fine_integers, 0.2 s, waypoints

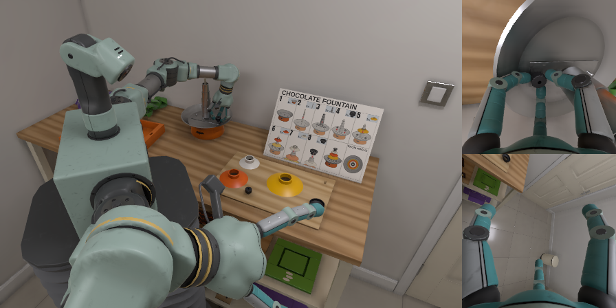R 258 -404 446, 80 19 -57, 46 -81 36, 142, tips 0 -82 147, 71 41 147, -71 41 147. L 462 598 92, -19 18 -97, -97 10 21, 24, tips 0 21 146, 14 -16 146, -18 -6 145. Camera 103 -636 820, 26 76 -59, 95 -32 0
25813,-40437,44608,25384,9216,13987,14210,0,-8181,14669,7075,4072,14674,-7074,4072,14674,46153,59832,9246,20494,-23114,-4040,2450,0,2061,14604,1382,-1633,14588,-1783,-574,14503

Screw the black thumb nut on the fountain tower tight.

25787,-40421,44640,25390,9085,13977,14210,0,-8180,14669,7073,4070,14675,-7073,4070,14675,46159,59834,9259,29908,-11692,-3923,2840,0,2302,14615,1603,-1616,14531,-1933,-675,14496
